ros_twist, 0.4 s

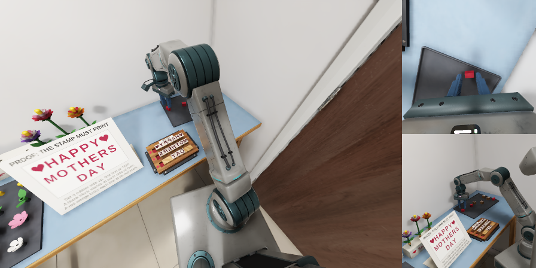R 612 143 52, 0 0 -100, 78 63 0, 32. Camera -5 129 532, 59 -18 -79, -28 -96 0

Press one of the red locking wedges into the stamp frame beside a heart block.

twist: {linear: {x: 0.001, y: 0.003, z: -0.044}, angular: {x: 0.00, y: 0.00, z: 0.00}}
gripper: {position: 0.032}
